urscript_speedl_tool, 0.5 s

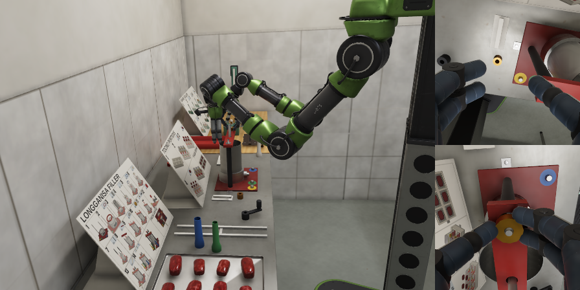R 38 529 1626, 1 100 0, 100 -1 -8, 15, tips 0 -17 143, 12 13 146, -12 17 145. L -25 492 1382, 2 100 -2, 3 2 100, 40, tips 0 29 146, 12 -28 147, -12 -28 147. Base. Camera 1567, -2 36 93, 100 5 0

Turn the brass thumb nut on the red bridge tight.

speedl(in_tool([0.000, -0.001, 0.000, 0.00, -0.01, 0.02]), a=5) # right
rq_move(222) # right
set_thumb([0.000, -0.042, 0.017]) # right
set_index([0.000, 0.043, 0.018]) # right
set_middle([0.000, 0.036, 0.012]) # right
speedl(in_tool([0.000, 0.000, 0.000, 0.00, 0.00, 0.00]), a=5) # left
rq_move(173) # left
set_thumb([0.000, 0.000, 0.000]) # left
set_index([0.000, 0.000, 0.000]) # left
set_middle([0.000, 0.000, 0.000]) # left
set_base([0.000, 0.000, 0.000])
